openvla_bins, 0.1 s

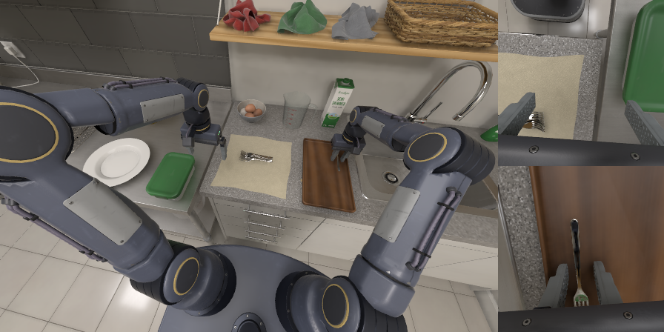R 387 -34 788, 0 59 81, -99 -11 8, 31. L -144 -44 627, 0 59 81, -98 -17 13, 110. Base. Head 11 54. Camera 636, 0 -59 -81

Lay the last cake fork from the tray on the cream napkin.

128 128 128 128 128 128 71 128 128 128 128 128 128 255 128 128 128 128 128
